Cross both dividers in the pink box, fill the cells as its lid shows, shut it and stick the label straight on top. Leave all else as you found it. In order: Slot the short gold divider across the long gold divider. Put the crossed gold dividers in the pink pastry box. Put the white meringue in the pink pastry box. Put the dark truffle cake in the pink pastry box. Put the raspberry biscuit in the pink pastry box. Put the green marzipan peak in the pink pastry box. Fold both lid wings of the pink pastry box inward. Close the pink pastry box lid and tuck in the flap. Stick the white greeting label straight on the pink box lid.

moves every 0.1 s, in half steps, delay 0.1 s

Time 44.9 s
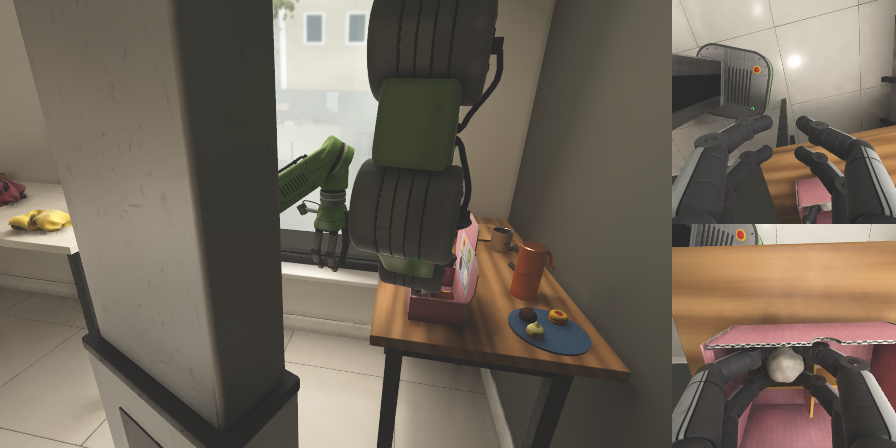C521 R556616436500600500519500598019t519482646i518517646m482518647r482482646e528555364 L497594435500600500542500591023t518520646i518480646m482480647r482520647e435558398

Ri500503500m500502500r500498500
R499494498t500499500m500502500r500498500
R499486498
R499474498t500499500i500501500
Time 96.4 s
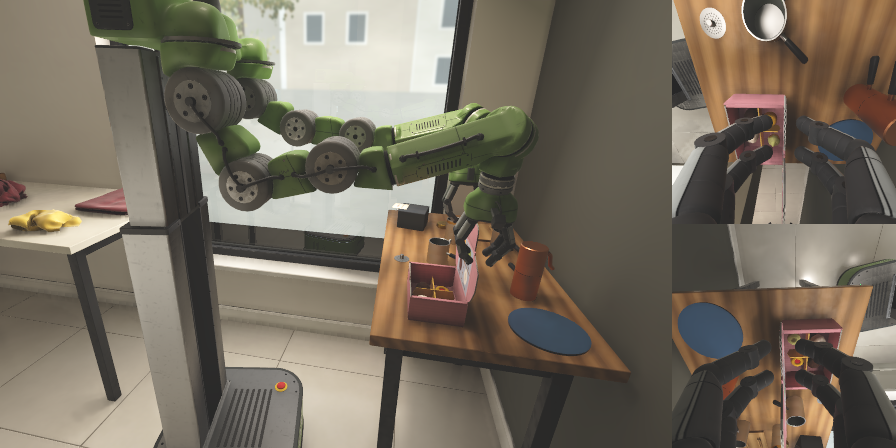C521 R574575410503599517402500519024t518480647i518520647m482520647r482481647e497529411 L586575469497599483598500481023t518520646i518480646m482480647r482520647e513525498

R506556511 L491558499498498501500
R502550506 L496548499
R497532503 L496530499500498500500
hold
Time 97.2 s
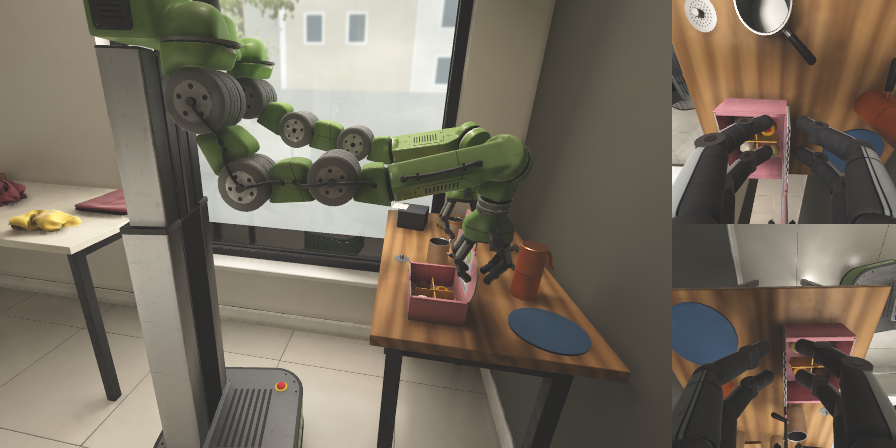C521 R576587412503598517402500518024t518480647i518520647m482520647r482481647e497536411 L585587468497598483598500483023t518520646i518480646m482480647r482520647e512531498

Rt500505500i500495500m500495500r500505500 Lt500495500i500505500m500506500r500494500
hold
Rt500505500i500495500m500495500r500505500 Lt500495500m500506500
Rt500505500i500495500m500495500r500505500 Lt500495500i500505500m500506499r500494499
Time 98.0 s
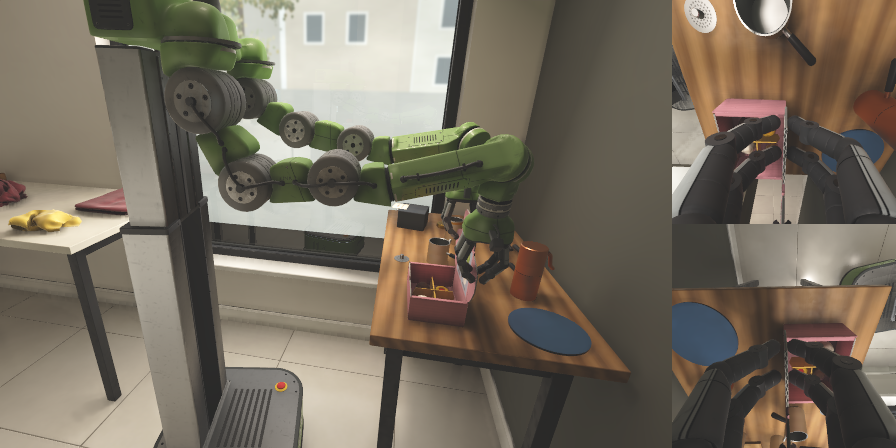C521 R576587412503598517402500518005t518490647i518511647m482511647r482490647e497536411 L585587468497598483598500483005t518510647i518489646m482491647r482510646e512531498

Rt500505500i500494500m500494500r500506500 Lt500495500i500505500r500495500
Rt500502499i500496498m500495498r500504498 Lt500501500i500502500m500501500r500500499
Rt500507496i500488494m500488494r500511494 Lt500495497i500507496m500509496r500492496
Rt500512493i500482489m500481489r500518489 Lt500490494i500515492m500516491r500485492
Rt500513493i500481490m500481489r500519489 Lt500485493i500519490m500521489r500480490
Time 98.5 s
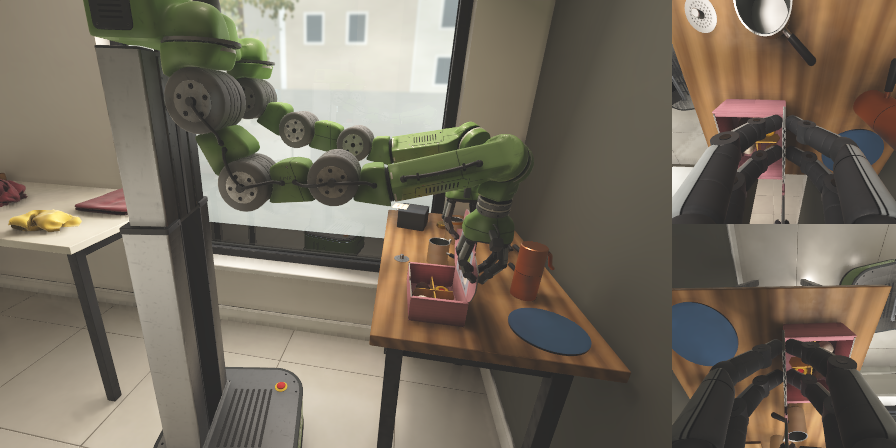C521 R576587412503598517402500518000t518492647i518508647m482508647r482493647e498536411 L585587468497598483598500483000t518508647i518492647m482493647r482509647e512531498

Ri500482491m500482490
R492498503499508498500 L492496503499492498500t500487494m500519490
R489498504501524497500 L489498504499476498500
R485498505501536497500r500518491 L484498504499464498500
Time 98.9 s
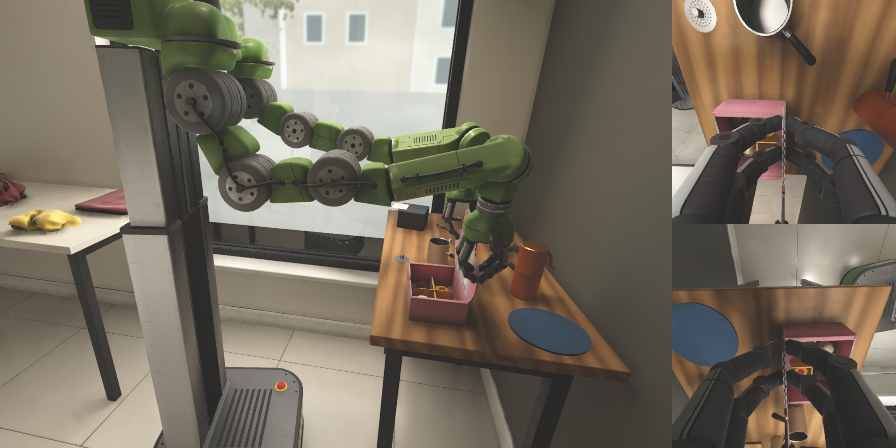C521 R576587412503599517402500520000t518493646i518507646m482507646r482494646e497536412 L585587468497598483599500484000t518506646i518493646m482494646r482507646e512532498

R483496506499540498500 L484496502499460498500
R483498506499540498500 L484498502499460498500
R486498507501540497500 L483498500497458499500
R486498509501542497500 L483500500497458499500
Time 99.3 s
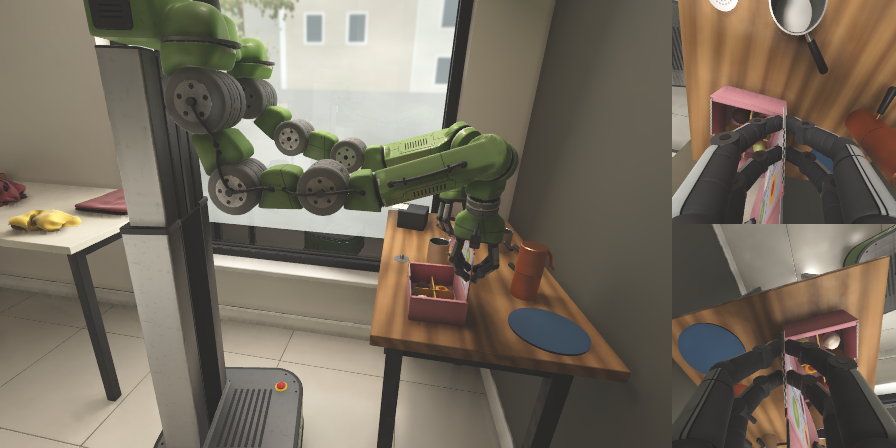C521 R573587413509598515411502545000t518493646i518507646m482508646r482494646e492542413 L583587468504598483599498511000t518506646i518493646m482493646r482507646e507540499

R486498509501542497500 L483498500499460498500
R486500509502540499500 L484500497499460498500
R486498509501540497500 L484500497497458499500
R487500511501542497500 L483500495497458499500
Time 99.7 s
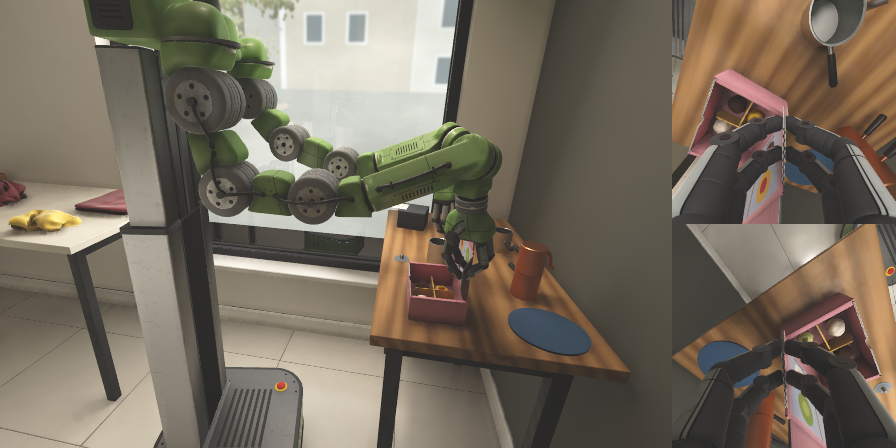C521 R571587414515598512427503569000t518493646i518506646m482508646r482494646e487547414 L580587468510598484592497539000t518506646i518493646m482493646r482507646e502547499

R486500514502540495500 L483500495497460497500
R486500514502540495500 L483500495496460495500
R486500514502540493500 L483500495496460495500
R488500513502540493500 L483500494496460495500
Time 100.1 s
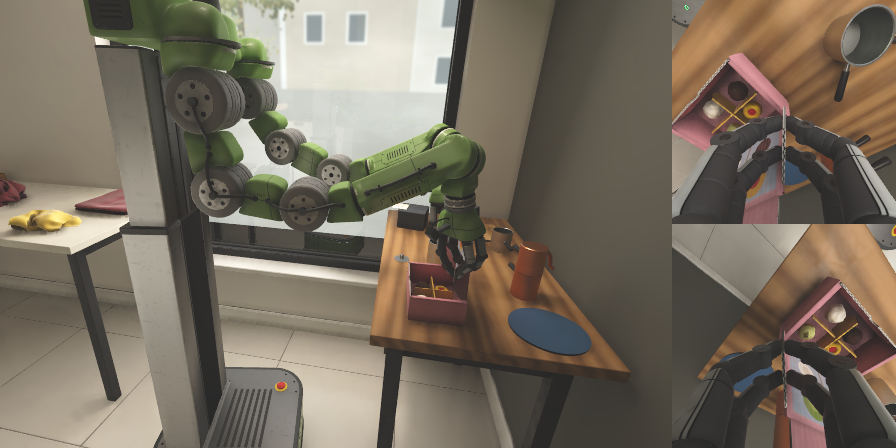C521 R569587416521597508450504587000t518493646i518506646m482508646r482494646e483552416 L578587467517597485577496564000t519506646i518493646m482493646r482507646e498553498

R490500512502540493500 L485502493496460495500
R490502512504540494500 L487502492496460495500
R490502514504540494500 L487502492494460496500
R488502515503540490500 L485502493493460492500
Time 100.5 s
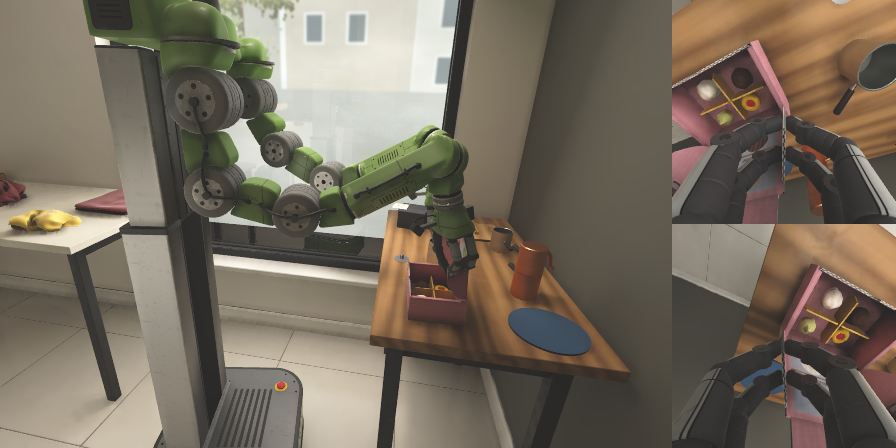C521 R567588418527596502477504597000t518493646i518506646m482508646r482494646e478556419 L575588465524596489555496583000t518506646i518493646m482493646r482507646e493557497

R486504514503538484500 L481504494491462488500
R482506515503536480500 L476508494491466482500
R479508514504532477500e446530509 L476510494490468478500
R477512513503528473500e436536506 L475512496489472474500e471528502
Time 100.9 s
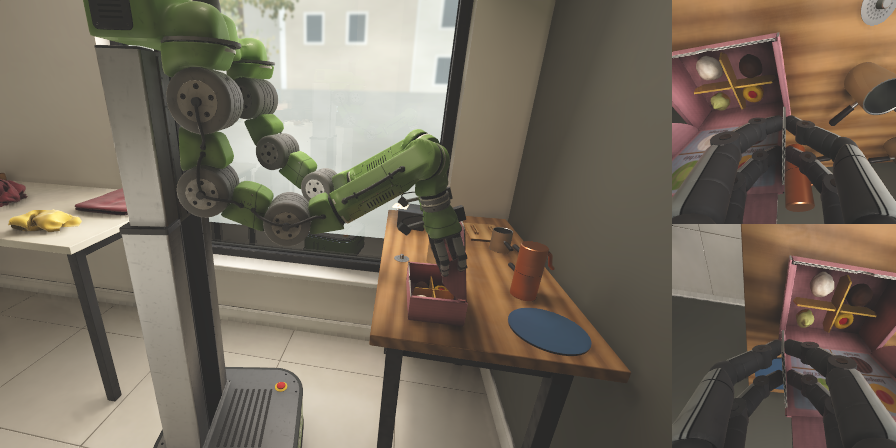C521 R565589421536593496504503600000t518493646i518506646m482508646r482494646e472562421 L572589463535593491531498595000t518506646i518493646m482494646r482507646e486564496

R474518511501522468500e461522504 L472518499487478471500e430556517
R472522510499514462500e411554500 L469524503489486464500e452538515
R469526509495506457500 L468526505490494461500
R469528507493500458500 L470528506491500457500
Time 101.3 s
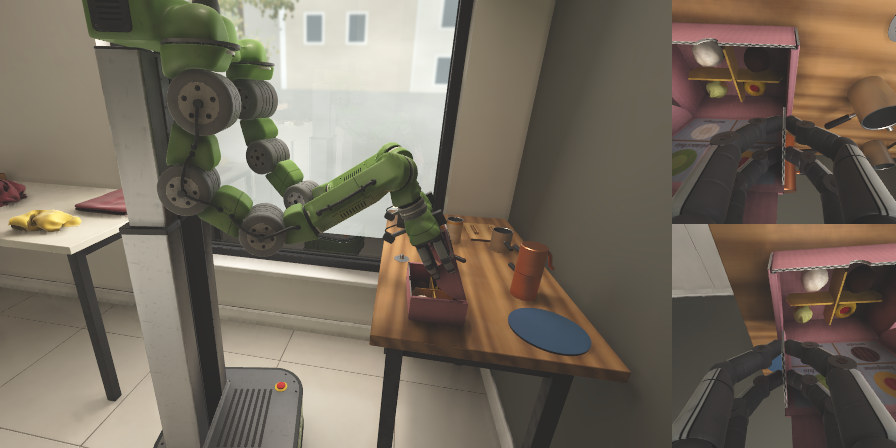C521 R561592423553584490520499598000t518493646i518507646m482508646r482494646e457570422 L568592463553584491515501599000t518506646i518493646m482493646r482507646e473574500

R472530504492498460500 L471532508493502458500
R475532503489494459500 L477532506498504458500
R479534501488492460500 L479534508500508460500
R484526502489494470500 L483528506501508468500
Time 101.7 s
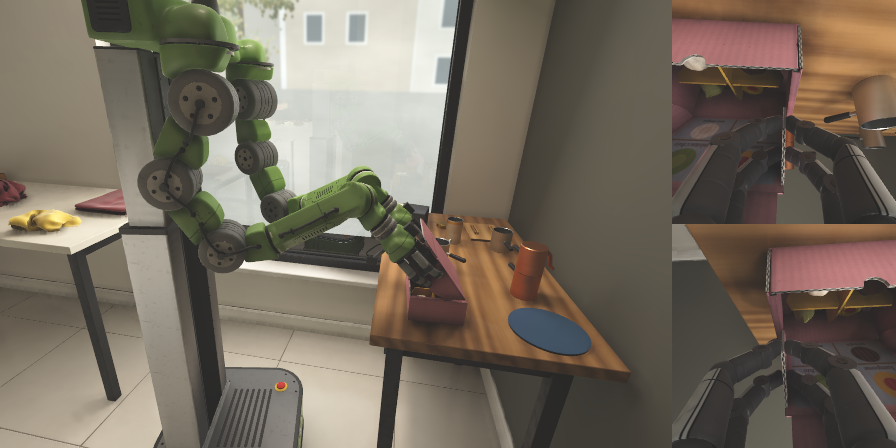C521 R556597423575565486519499598000t518493646i518507646m482508646r482494646e436579420 L563597464575565487516501599000t518506646i518493646m482493646r482507646e453584508

R490514502494496483500 L491514503500504483500
hold
hold
R500500500
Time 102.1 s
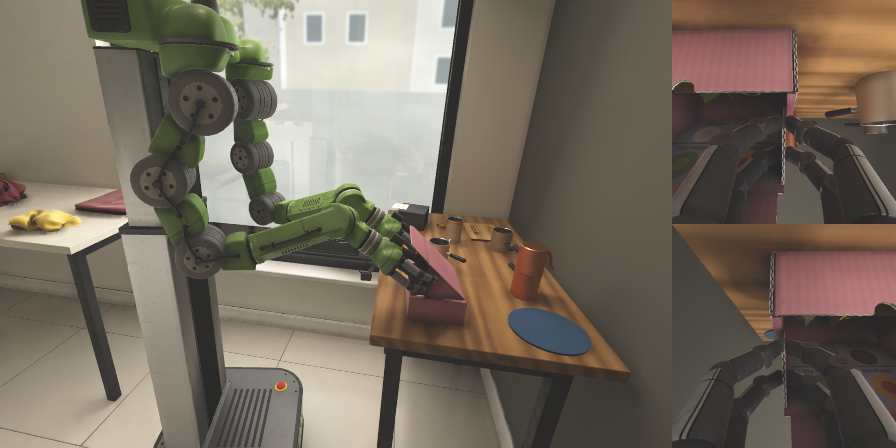C521 R554600424584553486515502599000t518493646i518507646m482507646r482494646e427580418 L561600465583553485520498598000t518506646i518493646m482493646r482507646e445586513

hold
Lt500490495i500513494m500516493r500487494
Lt500497498i500505498m500505498r500495498
Lt500501500i500499500m500499500r500501500
Lt500501500m500499500r500501500
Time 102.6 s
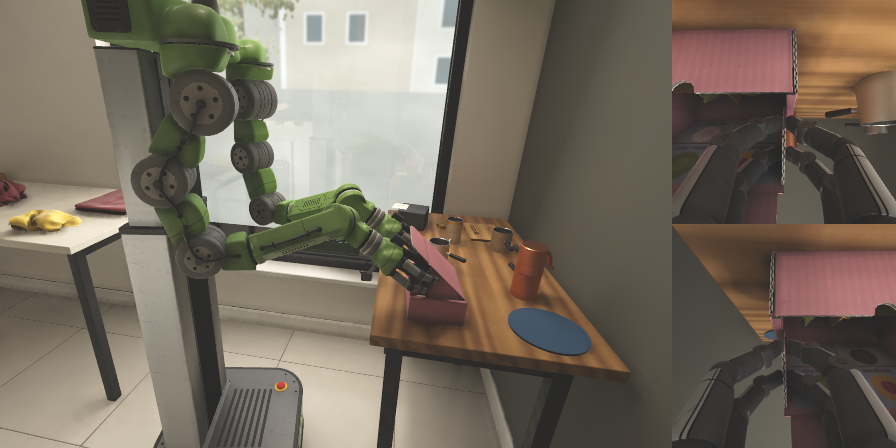C521 R554600424584553486515502599000t518493646i518507646m482507646r482494646e427580418 L561600465583553485520498598000t518507646i518493646m482493647r482508646e445586513

Lt500501500i500498500m500498500r500502500
Lt500502500i500498500m500498500r500502500
Lt500506500i500494500m500494500r500506500
Lt500508500i500493500m500492500r500507500
hold
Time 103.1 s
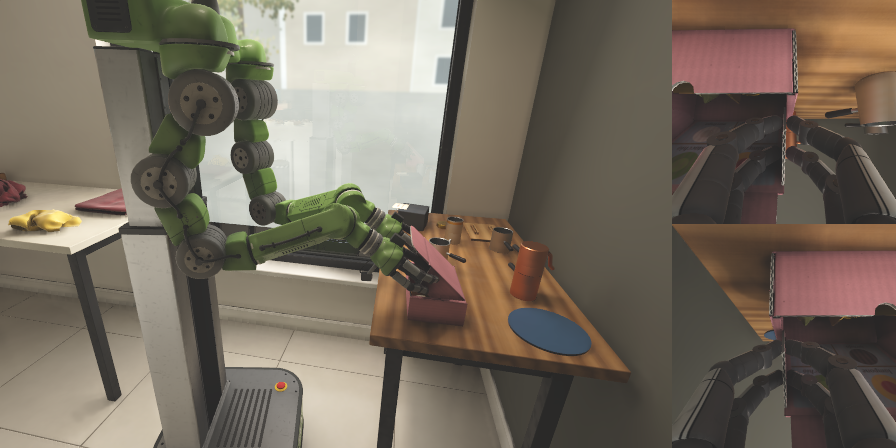C521 R554600424584553486515502599000t518493646i518507646m482507646r482494646e427580418 L561600465583553485520498598005t518511647i518489646m482490647r482511646e445586513

hold
L496498501
L484490504
L470480506
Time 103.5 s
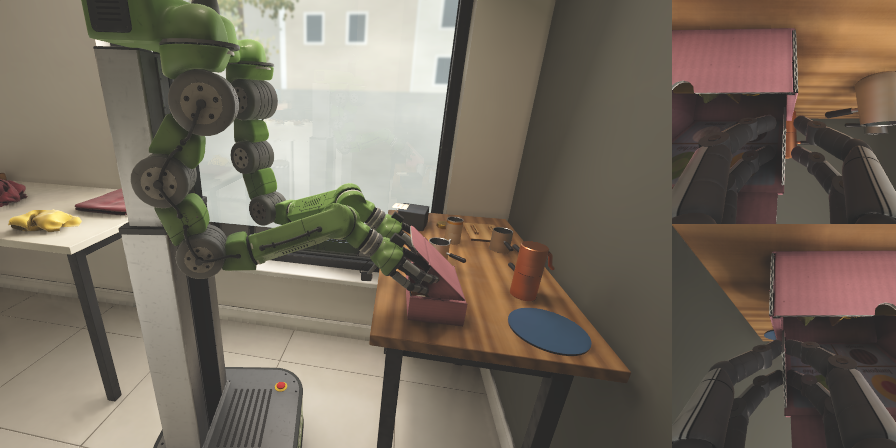C521 R554600424584553486515502599000t518493646i518507646m482508646r482494646e427580418 L561600465583553485520498598017t518517647i518484646m482483647r482516646e445586513

L462474507i500499500
L462478514501500502500
L475482537500500506500
L492482560504502511500
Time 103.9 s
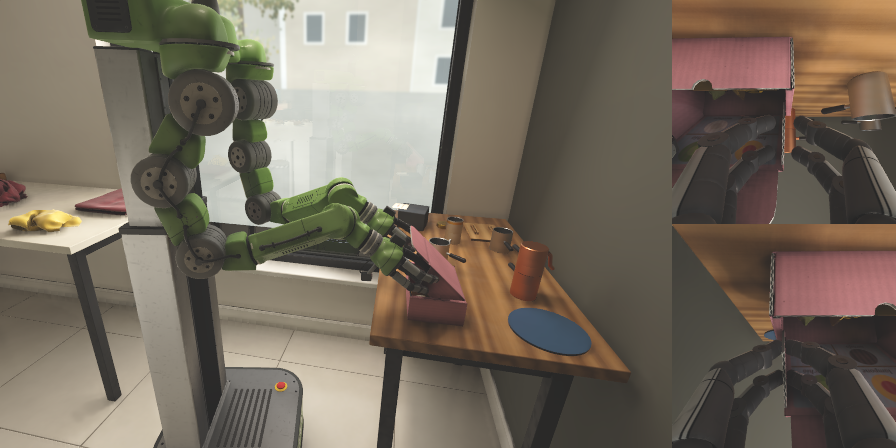C521 R554600424584553486515502599000t518493646i518507646m482508646r482494646e427580418 L555597466583553484520498598018t518517647i518483646m482483647r482516646e441587515

L515466582514508516500
L536448587524516519500
L550432567535524519500
L555428540541532519500
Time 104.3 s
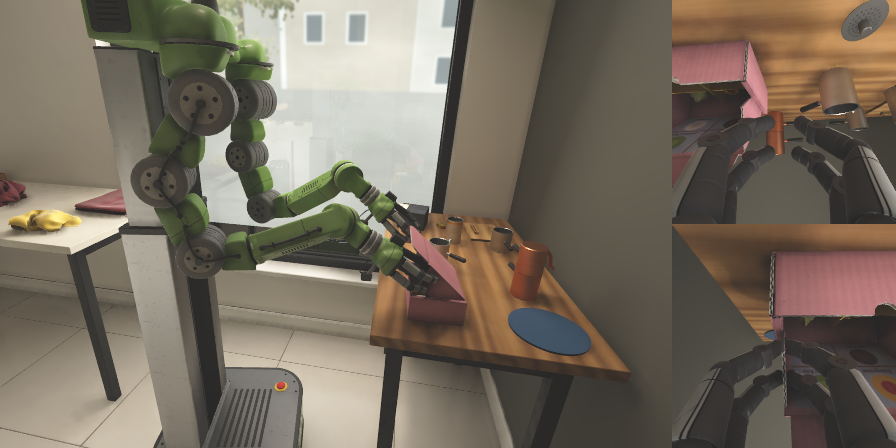C521 R554600424584553486515502599000t518493646i518507646m482507646r482494646e427580418 L557590481576563485526492596018t518517647i518483646m482483647r482516646e445585515

L550428509544538520500
L545436488542540521500
L536446470539542520500
L527456458537544521500
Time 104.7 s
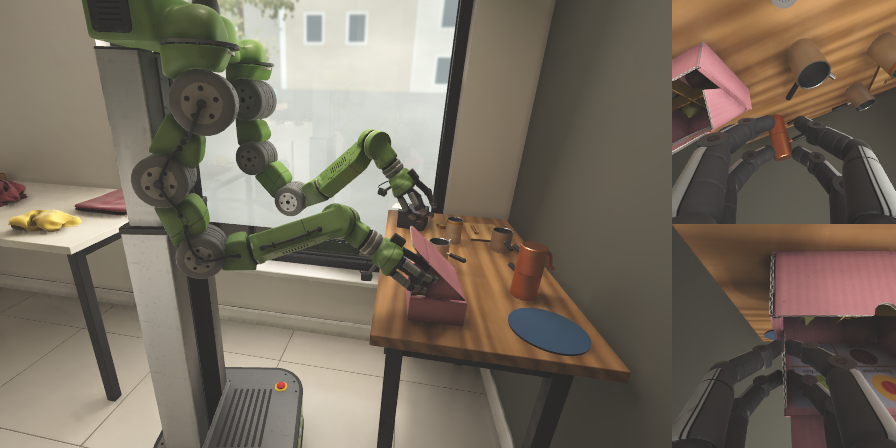C521 R554600424584553486515502599000t518493646i518507646m482507646r482494646e427580418 L567577485563577488551471581018t518517647i518483646m482483647r482516646e468575509

L520464450535546519500
L516470443532548518500
L507480438532550518500
L498486435530550517500
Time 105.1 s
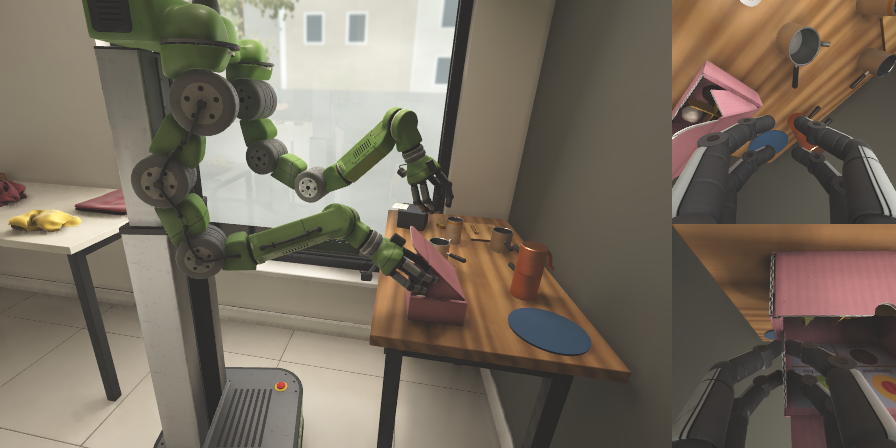C521 R554600424584553486515502599000t518493646i518507646m482508646r482494646e427580418 L572570475548587490577463551018t518517647i518483646m482483647r482516646e484561502

L488496432526550518500
L478506429523552517500
L466518425521552516500
L456528425518550515500
